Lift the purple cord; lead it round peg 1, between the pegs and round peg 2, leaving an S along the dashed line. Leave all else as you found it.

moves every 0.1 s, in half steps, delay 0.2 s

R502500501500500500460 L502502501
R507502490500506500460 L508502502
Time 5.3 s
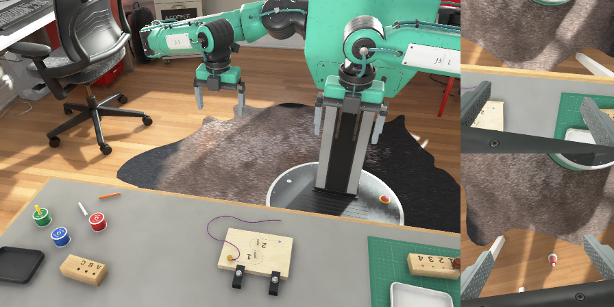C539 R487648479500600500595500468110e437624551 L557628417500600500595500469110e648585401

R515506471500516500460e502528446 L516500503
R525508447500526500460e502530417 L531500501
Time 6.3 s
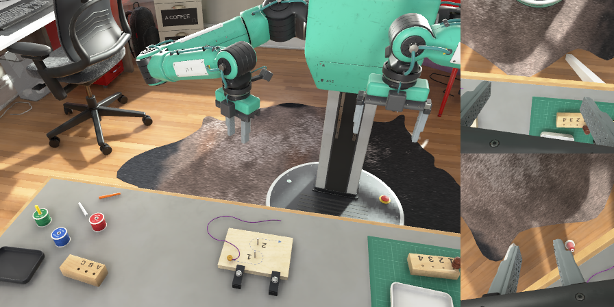C539 R500653450499600500568501427040e440629516 L581628418500600500595500469110e670587402

R534522425498538499500e522468429 L580502504
R534524425498538499500e522470434 L572500503
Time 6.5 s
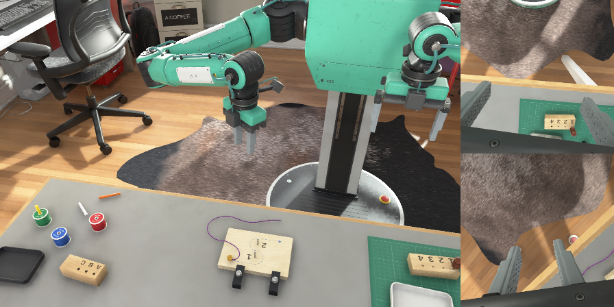C539 R504655441500600501557501418040e442627508 L591628418499600500595500469110e679588404

R534526425498540499500e532484430 L563500505
R534530425498540499500 L549500505
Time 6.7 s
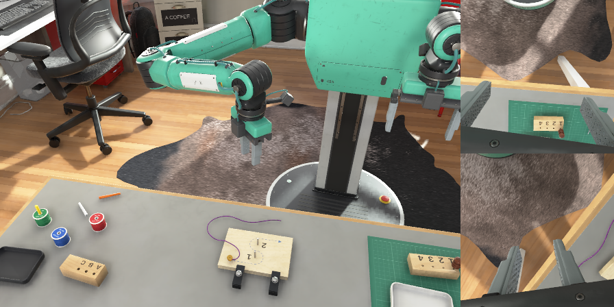C539 R507657433500600501545501411040e444624500 L599628418499600500595500469110e688589406

R534532425498538499500 L532502504
R533538426498538499500 L516502501
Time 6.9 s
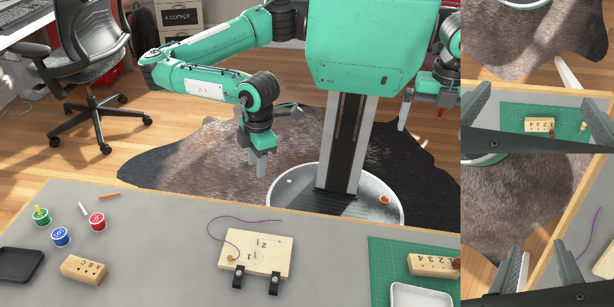C539 R510660425499600501531501405040e447622493 L605628418500600500595500469110e695589409

R532540428498540499500
R529538440498534499500
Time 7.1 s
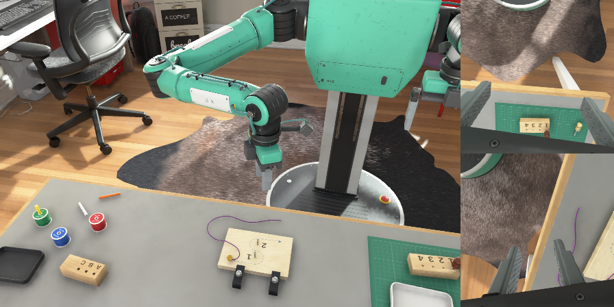C539 R514663417499600501517501402040e452623486 L608628419500600500595500469110e699590411

R520532456498526499500
R512520474498516499500
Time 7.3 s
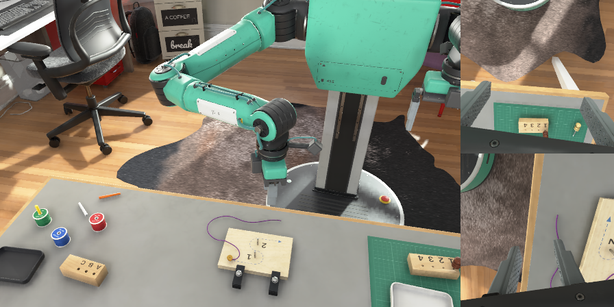C539 R517667409500600501503501400040e456626480 L608628418500600500595500469110e699590411

R505510491
hold
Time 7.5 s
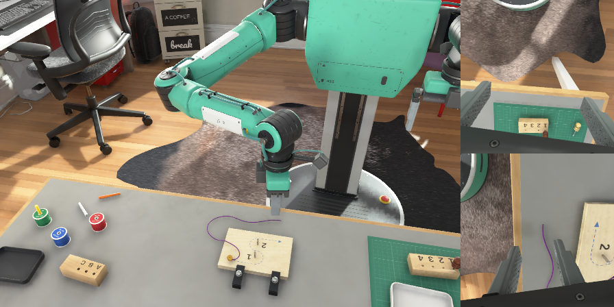C539 R519670405500600501495501400040e460628476 L608628418500600500595500469110e699590411

hold
hold
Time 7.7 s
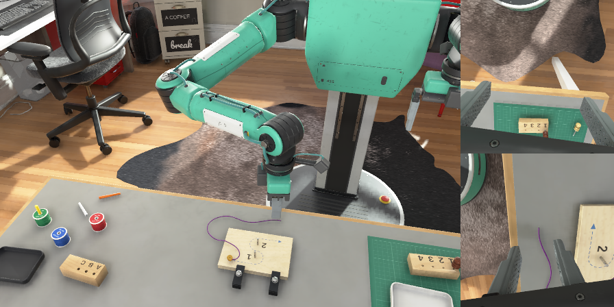C539 R519671404500600500493500400040e461628475 L608628418500600500595500469110e699590411

hold
hold
R501502504 L501502504
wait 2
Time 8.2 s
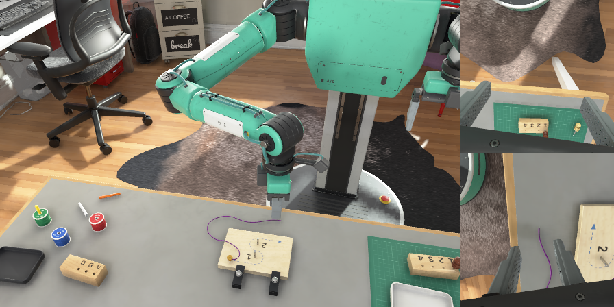C539 R519671404500600500493500400040e461628475 L608628418500600500595500469110e699590411

hold
R499516498501500498482
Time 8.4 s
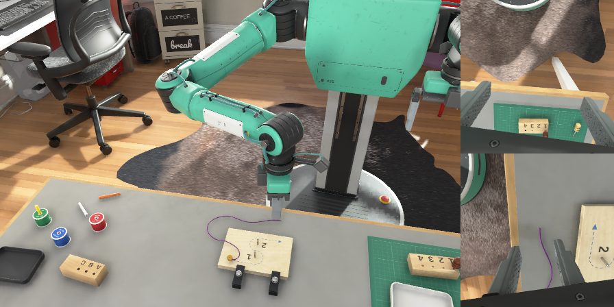C539 R519671405500600500493500400040e461629476 L608628419500600500595500469110e699590411

R498532493499502498500
R500540494
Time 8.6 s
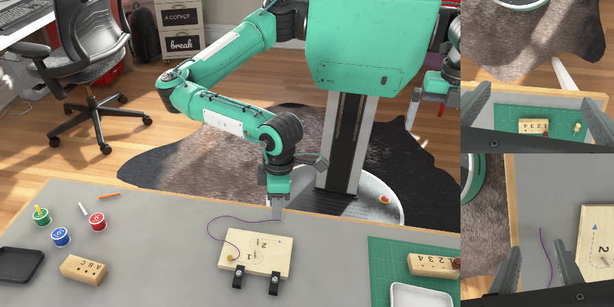C539 R519671405500600500493500400040e461629476 L608628419500600500595500469110e699590411

R501534498
R502524501e502504499
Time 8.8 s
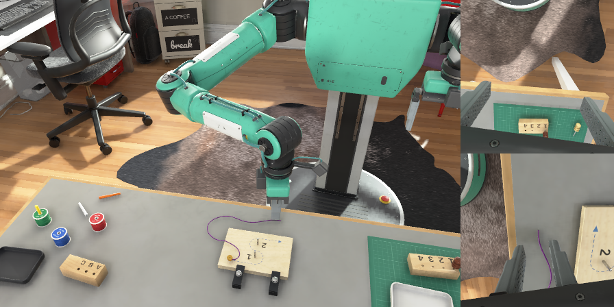C539 R519674404501600500493500400022e461630476 L608628419500600500595500469110e699590411

R499516502
hold
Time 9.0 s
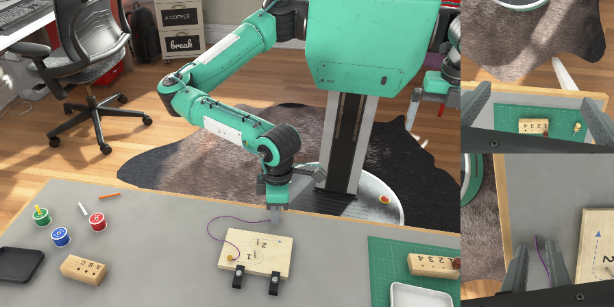C539 R519678404501600500493500400022e461632476 L608628419500600500595500469110e699590411

hold
hold
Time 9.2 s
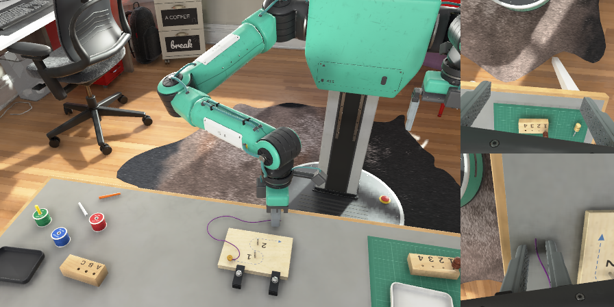C539 R519680403501600500493500400022e461632476 L608628419500600500595500469110e699590411

R501502502500500500478
hold
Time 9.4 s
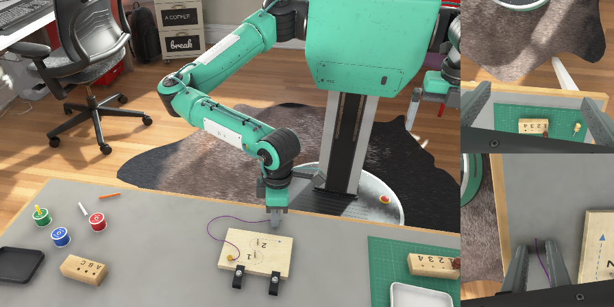C539 R519680404501600500493500400022e461632476 L608628419500600500595500469110e699590411

hold
hold
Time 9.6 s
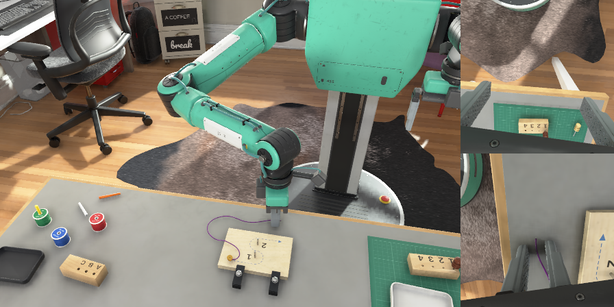C539 R519680404501600500493500400009e461632476 L608628419500600500595500469110e699590411

R500496500
R498484499
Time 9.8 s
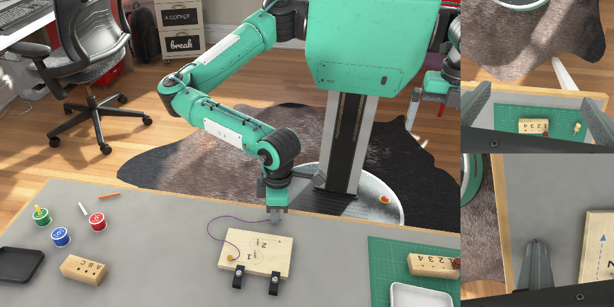C539 R519680404501600500493500400000e461632476 L608628419500600500595500469110e699590411

R497464497
R497444497500502500500
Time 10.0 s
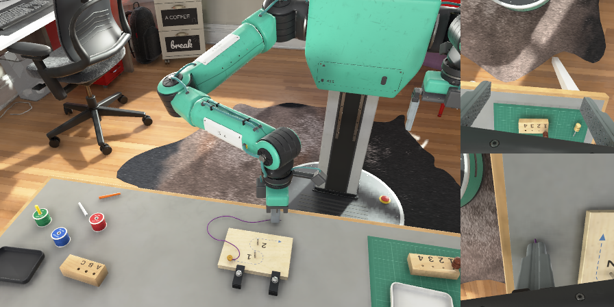C539 R519679404501600500493500400000e461632476 L608628419500600500595500469110e699590411

R495426494500506500500
R494410492500506500500
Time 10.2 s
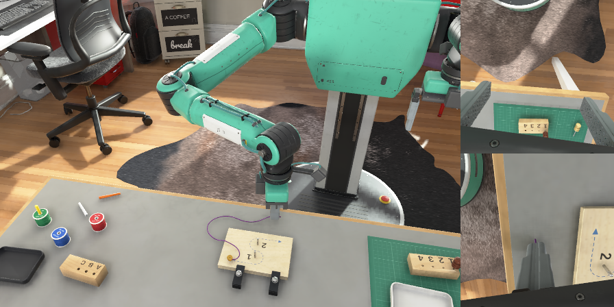C539 R519675403501600500493500400000e461631476 L608628419500600500595500469110e699590411

R492402491500506500500e501442482
R491400489500506500500e499418483
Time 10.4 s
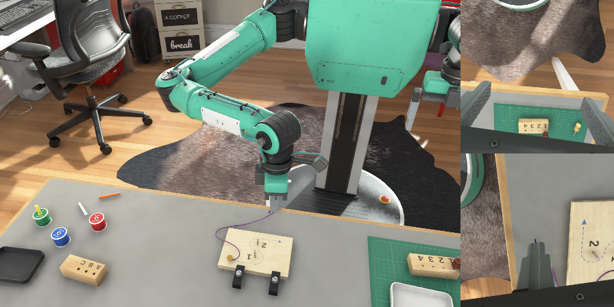C539 R518666402501600500490500401000e461627475 L608628419500600500595500469110e699590411

R488400486502506501500e501402484
R488400484502504501500e505404485
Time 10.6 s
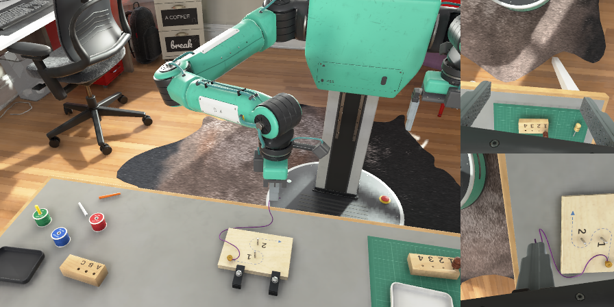C539 R517655401501600500488500401000e461622473 L608628419500600500595500469110e699590411

R489402480500504500500e509402490
R489402476499506502500e516414488
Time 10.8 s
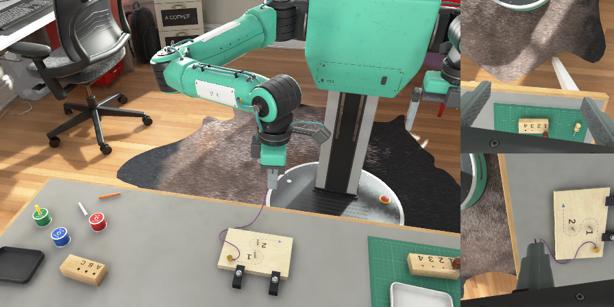C539 R516645399501600500486500401000e461612472 L608628419500600500595500469110e699590411

R489404469499506502500e526414485
R493408460500506500500e536418480
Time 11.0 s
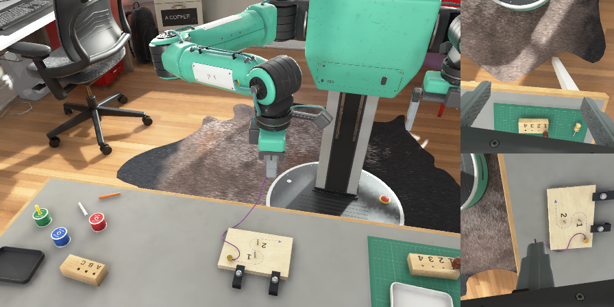C539 R515634397501600500485500401000e461602471 L608628419500600500595500469110e699590411

R494414450500506500500e547418475
R497420441500506500500e557432470
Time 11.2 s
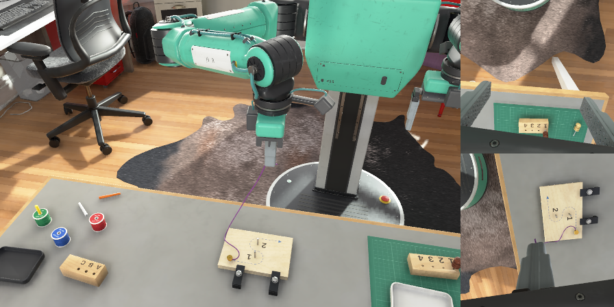C539 R514624393500600500482500402000e464593469 L608628419500600500595500469110e699590411

R501430429498506501500
R508446419498506501500
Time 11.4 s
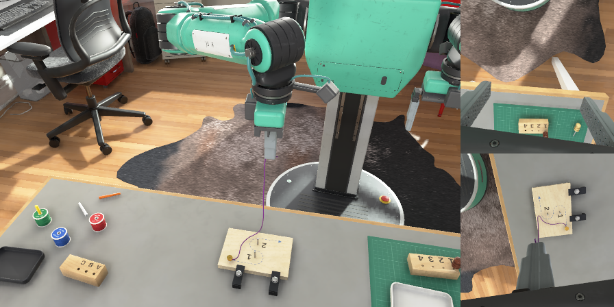C539 R513615387501600501480501402000e468584467 L608628419500600500595500469110e699590411

R521468412
R533492412499502502500
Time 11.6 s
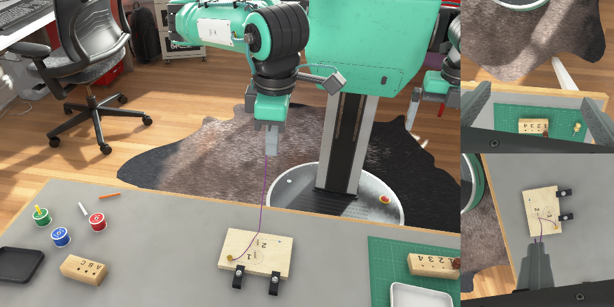C539 R513608379501600500478500402000e475578463 L608628419500600500595500469110e699590411

R550520427
R562548448
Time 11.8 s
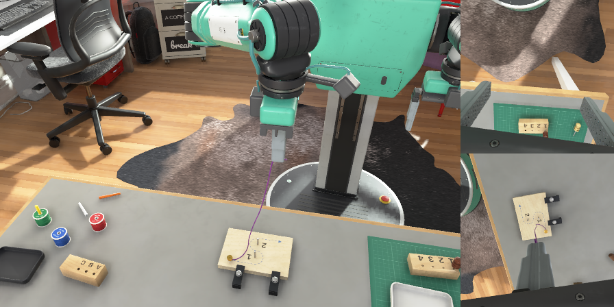C539 R516605370501600501477501403000e485576457 L608628419500600500595500469110e699590411

R568568471
R568578490e529534482
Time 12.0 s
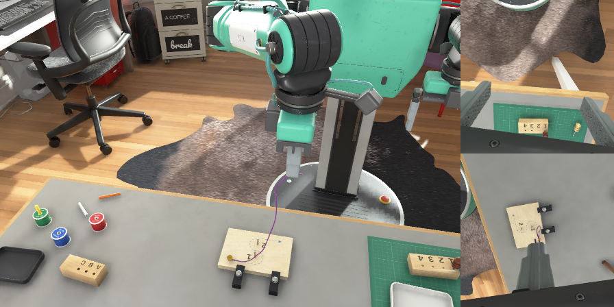C539 R521607362500600501476501403000e497576451 L609628418500600500595500469110e699590411

R569580500e514534490
R567578508e510536488
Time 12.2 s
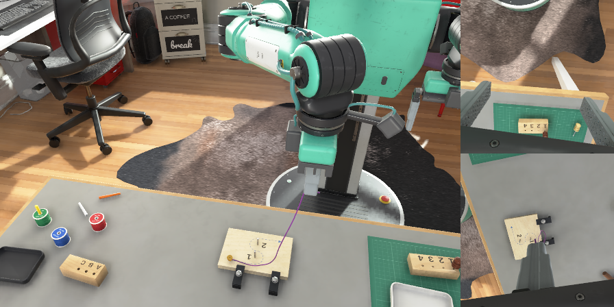C539 R529615359500600501476501403000e503580447 L608628419500600500595500469110e699590411

R560570510e509538490
R548556508e511528493
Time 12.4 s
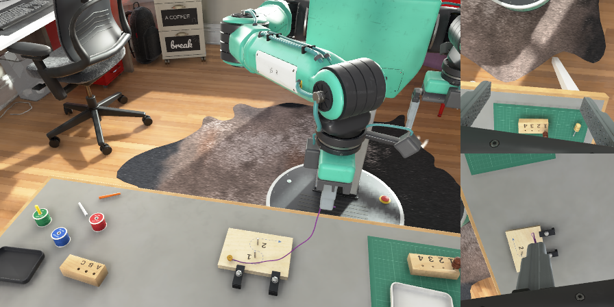C539 R536623359500600500477500403000e504583446 L608628419500600500595500469110e699590411

R529536507
R513514506
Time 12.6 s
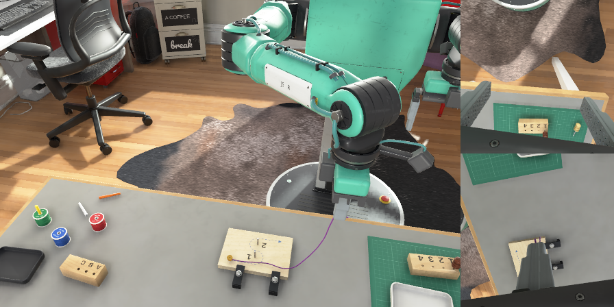C539 R542630360500600500477500403000e505587445 L609628419500600500595500469110e699590411

hold
hold
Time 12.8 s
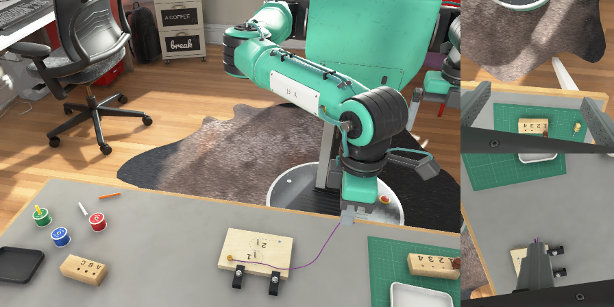C539 R545633360500600500477500403000e506589444 L609628419500600500595500469110e699590411

hold
hold
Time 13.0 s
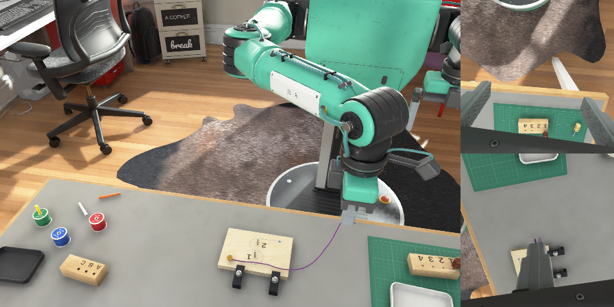C539 R545633361500600500477500403000e505589444 L608628419500600500595500469110e699590411

hold
hold
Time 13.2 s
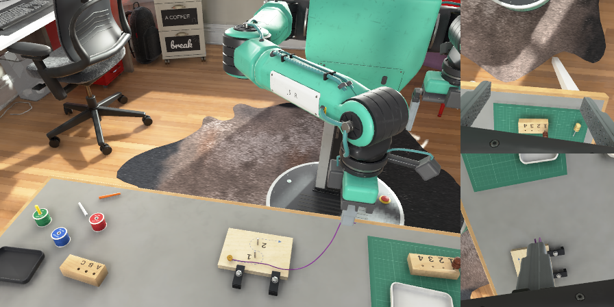C539 R545633361500600500477500403000e505589444 L608628419500600500595500469110e699590411

hold
hold
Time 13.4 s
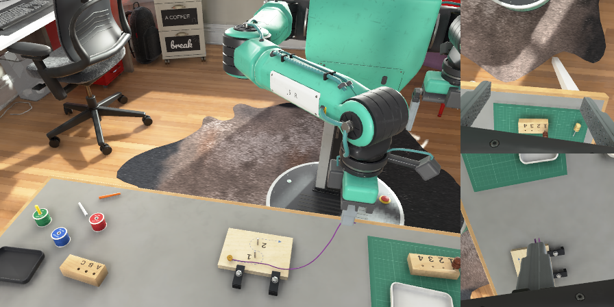C539 R545633361500600500477500403000e505589444 L608628419500600500595500469110e699590411

hold
hold
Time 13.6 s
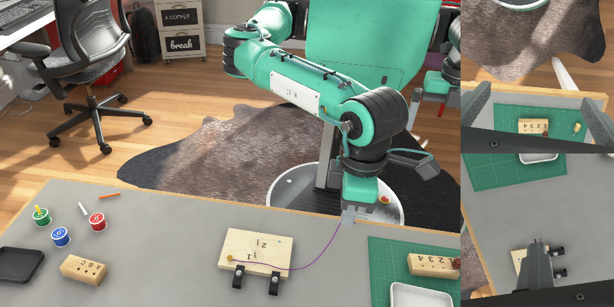C539 R545633361500600500477500403000e505589444 L608628419500600500595500469110e699590411

hold
hold
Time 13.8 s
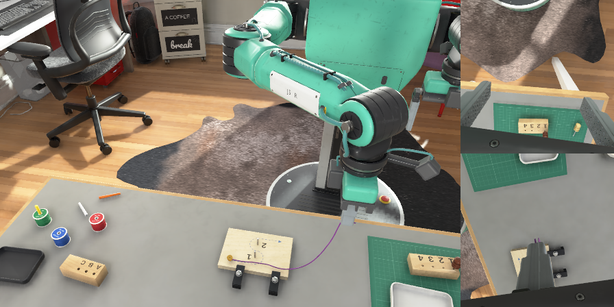C539 R545633361500600500477500403000e505589444 L608628419500600500595500469110e699590411

hold
hold
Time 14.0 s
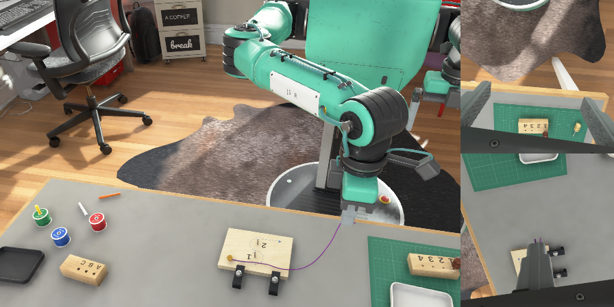C539 R545633361500600500477500403000e505589444 L608628419500600500595500469110e699590411

hold
R485498516
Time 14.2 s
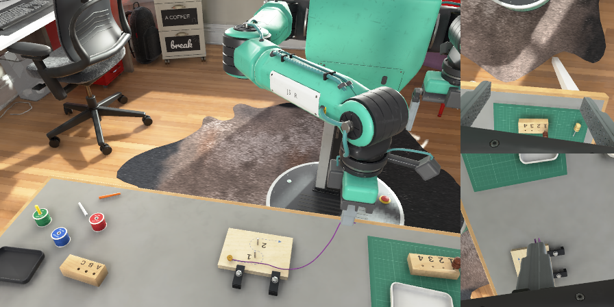C539 R545633361500600500477500403000e505589444 L608628419500600500595500469110e699590411

R468494530
R445488542
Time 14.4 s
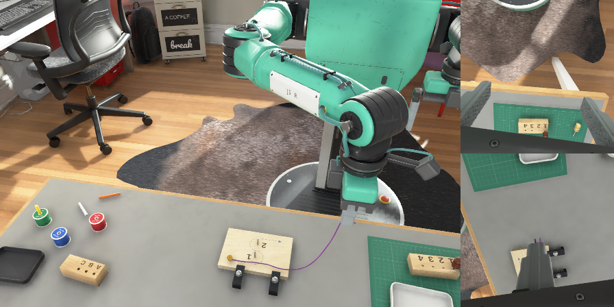C539 R545633361500600500477500403000e505589444 L608628419500600500595500469110e699590411

R432484550
R422484549e423492539
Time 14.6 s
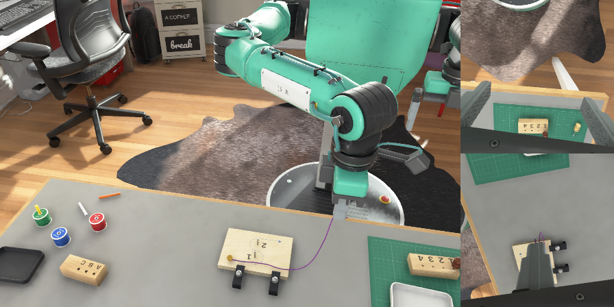C539 R541632364500600500477500403000e500589446 L609628419500600500595500469110e699590411

R420486542e431492541
R415490532e440498538
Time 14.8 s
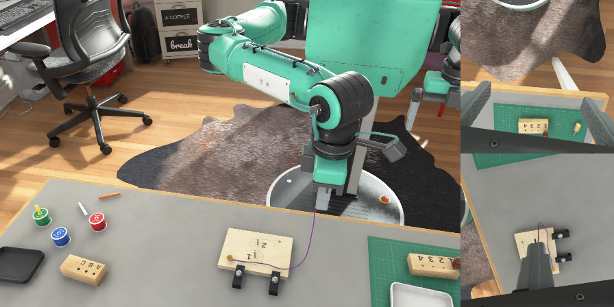C539 R533630369500600500477500403000e492588450 L608628419500600500595500469110e699590411

R413494525e447502536
R410498520e455502532
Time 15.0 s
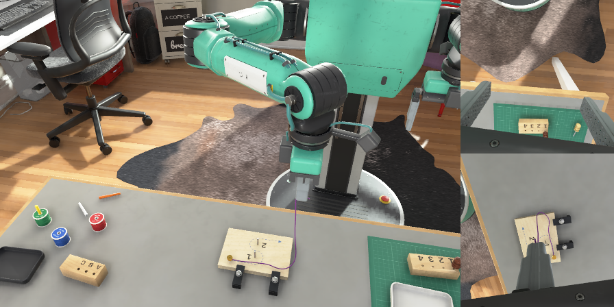C539 R524629373500600499477499403000e484587454 L608628419500600500595500469110e699590411

R411502517e462500528
R410508514
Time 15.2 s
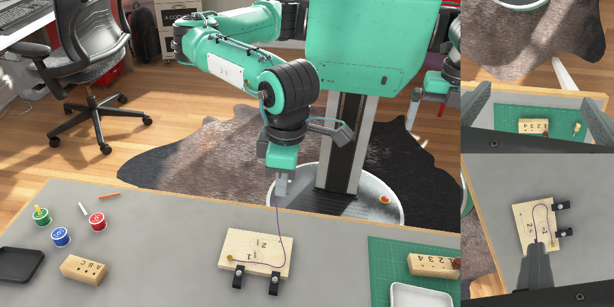C539 R515628376500600500477500403000e478588458 L608628419500600500595500469110e699590411

R412514515
R415524518
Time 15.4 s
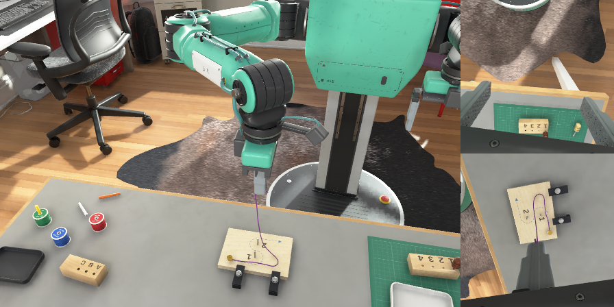C539 R506629377500600500477500403000e473588462 L608628419500600500595500469110e699590411

R420534522
R433550528
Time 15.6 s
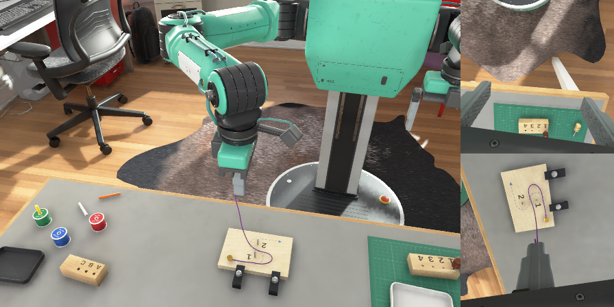C539 R496630378500600500477500403000e469589465 L608628419500600500595500469110e699590411

R444560531
R462554528e473520527
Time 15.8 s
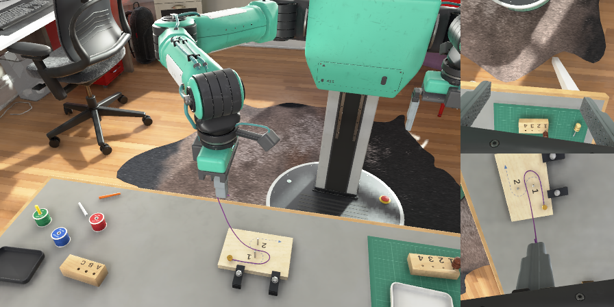C539 R488634381500600500477500403000e465591469 L608628419500600500595500469110e699590411

R476542524
R490522514
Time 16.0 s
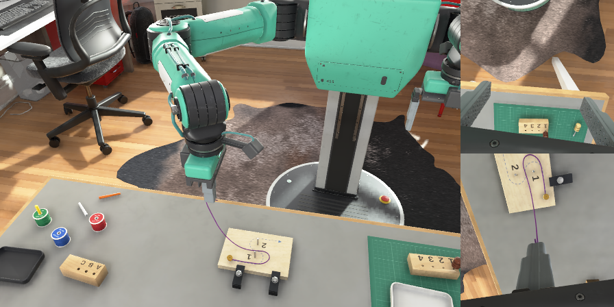C539 R482641384500600500477500403000e460595473 L608628419500600500595500469110e699590411

hold
hold
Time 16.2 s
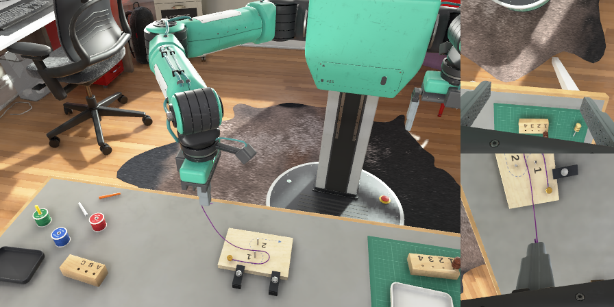C539 R480644386500600500477500403000e458596476 L608628419500600500595500469110e699590411

hold
hold
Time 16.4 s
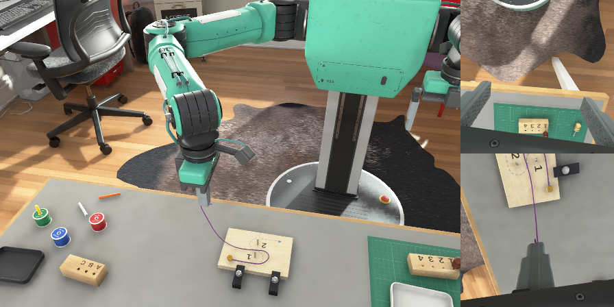C539 R480645386500600500477500403000e457597476 L608628419500600500595500469110e699590411

hold
R504500501
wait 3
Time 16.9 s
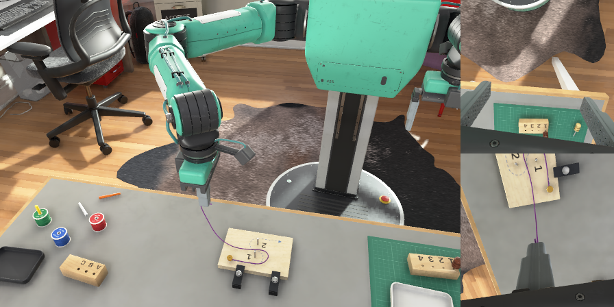C539 R480645386500600500477500403000e457597476 L608628419500600500595500469110e699590411

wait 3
R519504506
R539506508
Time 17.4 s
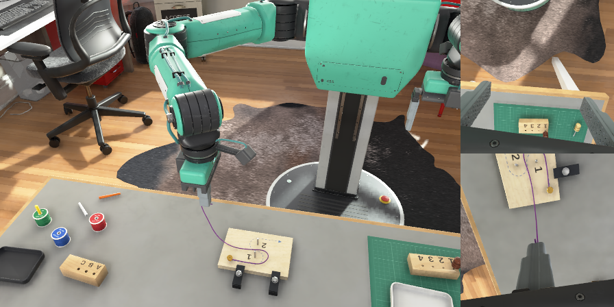C539 R481645386500600500477500403000e457597476 L608628419500600500595500469110e699590411

R566506510
R584506507
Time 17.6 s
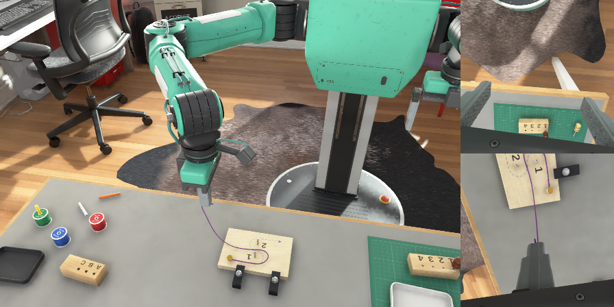C539 R482645386500600500476500403000e457597476 L608628419500600500595500469110e699590411

R594504502e529498467
R594502493e537494461
